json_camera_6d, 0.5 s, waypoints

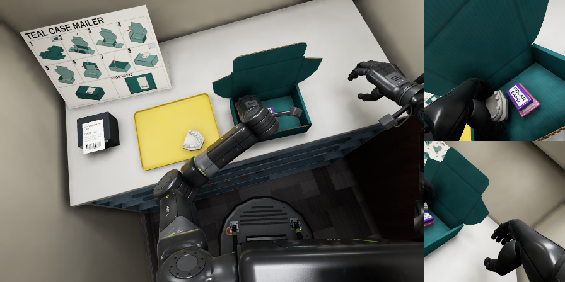R 423 -159 720, -6 -2 100, -41 -91 -4, 44, tips 15 17 124, 21 76 125, 4 77 126, -13 77 122, -28 79 110. L 141 -84 852, 10 32 94, 19 92 -34, 61, tips 15 -9 124, 22 -85 126, 4 -86 125, -12 -86 122, -27 -82 109. Base. Camera 1704, -10 -32 -94
{"right": {"position": [0.423, -0.159, 0.720], "rotation": [-0.909, 0.414, -0.047, -0.412, -0.910, -0.043], "gripper": 0.044, "thumb": [0.015, 0.017, 0.124], "index": [0.021, 0.076, 0.125], "middle": [0.004, 0.077, 0.126], "ring": [-0.013, 0.077, 0.122], "little": [-0.028, 0.079, 0.110]}, "left": {"position": [0.141, -0.084, 0.852], "rotation": [0.978, -0.209, -0.030, 0.187, 0.923, -0.336], "gripper": 0.061, "thumb": [0.015, -0.009, 0.124], "index": [0.022, -0.085, 0.126], "middle": [0.004, -0.086, 0.125], "ring": [-0.012, -0.086, 0.122], "little": [-0.027, -0.082, 0.109]}, "base": [0.000, 0.000, 0.000]}

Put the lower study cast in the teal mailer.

{"right": {"position": [0.424, -0.159, 0.720], "rotation": [-0.909, 0.415, -0.045, -0.413, -0.910, -0.043], "gripper": 0.044, "thumb": [0.015, 0.018, 0.124], "index": [0.021, 0.076, 0.125], "middle": [0.004, 0.077, 0.125], "ring": [-0.013, 0.077, 0.122], "little": [-0.028, 0.078, 0.110]}, "left": {"position": [0.152, -0.074, 0.886], "rotation": [0.977, -0.209, -0.032, 0.187, 0.924, -0.335], "gripper": 0.047, "thumb": [0.015, -0.012, 0.124], "index": [0.022, -0.083, 0.126], "middle": [0.004, -0.085, 0.125], "ring": [-0.012, -0.085, 0.122], "little": [-0.027, -0.082, 0.109]}, "base": [0.000, 0.000, 0.000]}
